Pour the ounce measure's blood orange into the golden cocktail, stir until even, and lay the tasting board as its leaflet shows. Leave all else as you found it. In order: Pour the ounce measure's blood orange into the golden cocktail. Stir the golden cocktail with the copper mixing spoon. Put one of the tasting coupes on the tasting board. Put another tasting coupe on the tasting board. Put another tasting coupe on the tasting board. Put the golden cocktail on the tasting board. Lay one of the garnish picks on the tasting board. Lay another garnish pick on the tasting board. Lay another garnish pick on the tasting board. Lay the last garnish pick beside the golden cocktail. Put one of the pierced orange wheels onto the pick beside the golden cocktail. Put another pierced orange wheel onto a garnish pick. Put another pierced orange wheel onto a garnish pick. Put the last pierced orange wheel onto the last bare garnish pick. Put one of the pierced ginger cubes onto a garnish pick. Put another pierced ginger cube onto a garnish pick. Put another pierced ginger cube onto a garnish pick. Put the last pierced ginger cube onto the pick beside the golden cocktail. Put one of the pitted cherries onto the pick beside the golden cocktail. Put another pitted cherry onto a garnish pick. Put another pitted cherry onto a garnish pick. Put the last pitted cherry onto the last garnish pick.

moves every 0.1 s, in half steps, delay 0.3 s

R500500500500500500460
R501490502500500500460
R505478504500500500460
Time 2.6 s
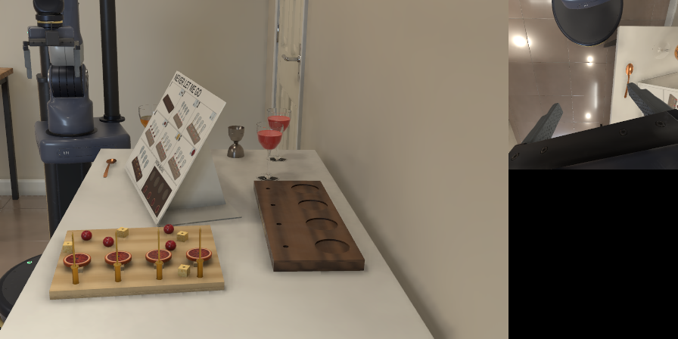C518 R367573660499600501592500539110e352497740

R521468520499496503467
R546466538500490507500
R566474554501478513500
R579490563502468520500
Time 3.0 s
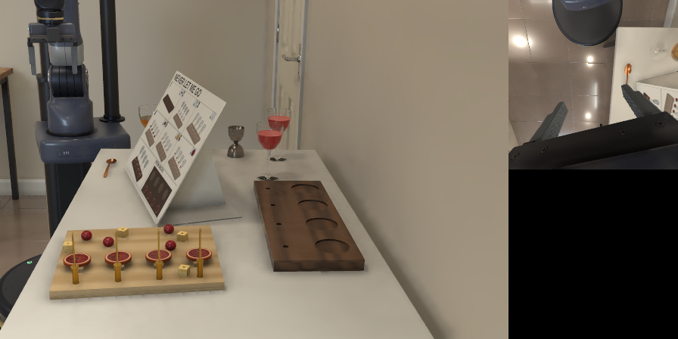C518 R369569661499600500592501540084e352497742

R577504564501460525500
R573510557500454528500
R567514551498452529500
R568518548498450529500
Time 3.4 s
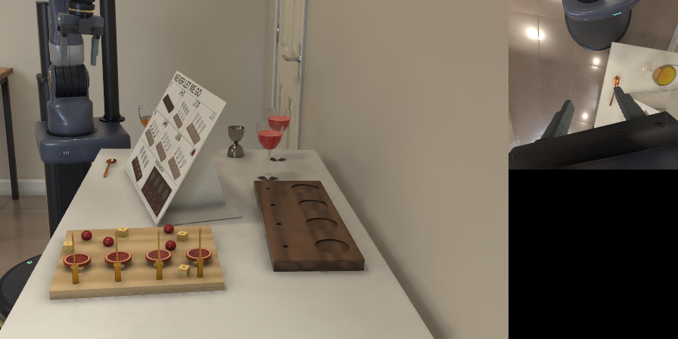C518 R385566674484599498580514559069e350497745

R567520546497450527500
R565520543497450527500
R564522541497450527500
R565524539496450525500
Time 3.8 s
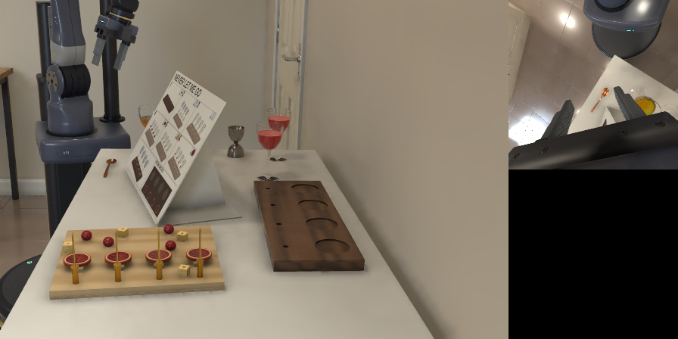C518 R400569684465593487548530583069e354497740

R565526536495448524500
R565526536494448525500
R565526531494450525500
R567526530494450525500
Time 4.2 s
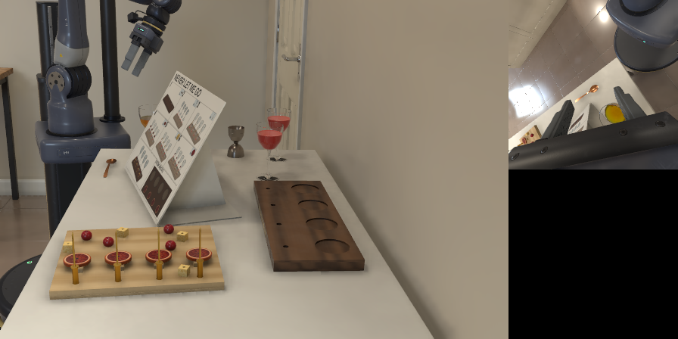C518 R415574692455584469507538592069e365498737

R566528529494448525500
R566530529493448523500
R566530526492448521500
R567530523492448521500
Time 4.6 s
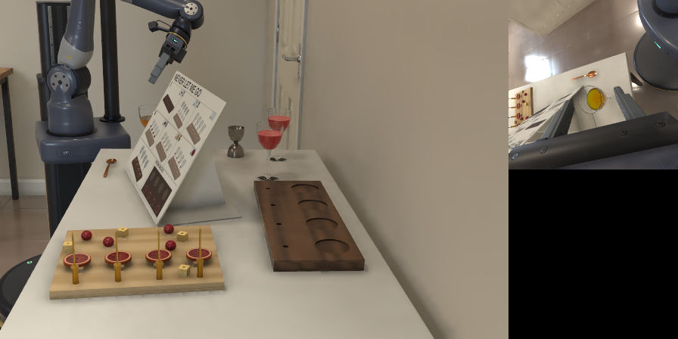C518 R430580699456573447464540585069e379501739

R567532523490450522500
R569536522490448522500
R568536518490448522500
R569538515490448522500
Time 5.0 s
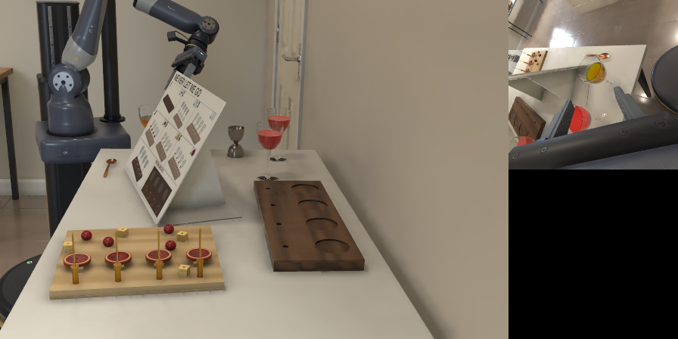C518 R445587704469562428429535561069e391506744

R569540510489448520500
R570542508489448520500
R567544503487448522500
R566546498486448520500
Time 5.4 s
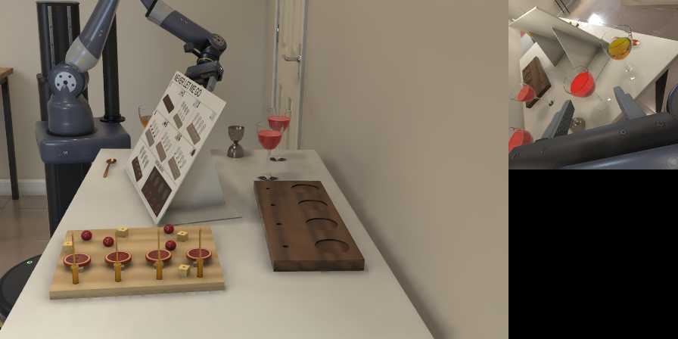C518 R461595707490552415406524526069e401512749

R559546491487452517500
R553546483489456516500
R545546474491466512500
R536544467495476508500
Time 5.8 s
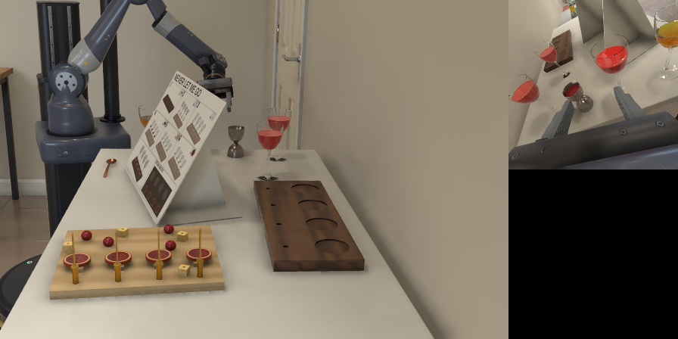C518 R475605707515544411401509488069e409518751

R526536469498486504500
R514524476498492501500
R504512484
hold
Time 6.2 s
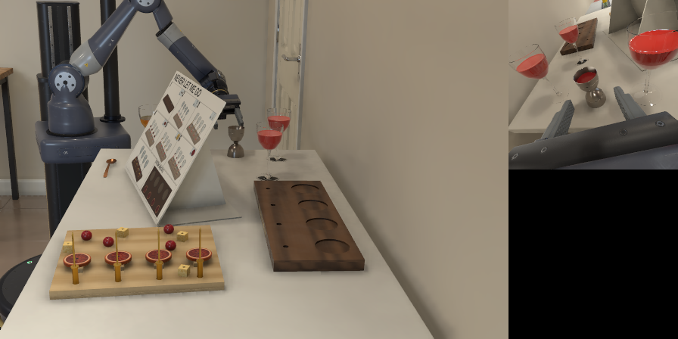C518 R484615701529541413405500469069e416523748

hold
hold
hold
hold
R497496499
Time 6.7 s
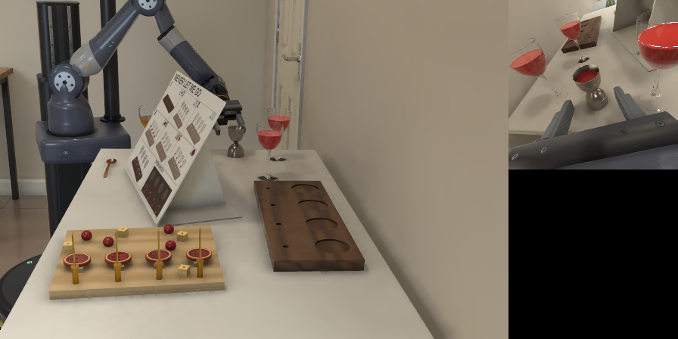C518 R484616699530541414406500467069e417524747

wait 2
R499500498
R502506492
R506514483
R510522473
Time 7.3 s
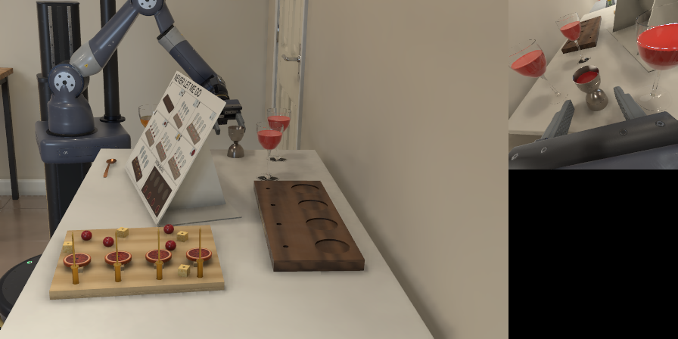C518 R484616699530541414406500467069e417524746

R513528467
R514524461
R513516460
R510508469
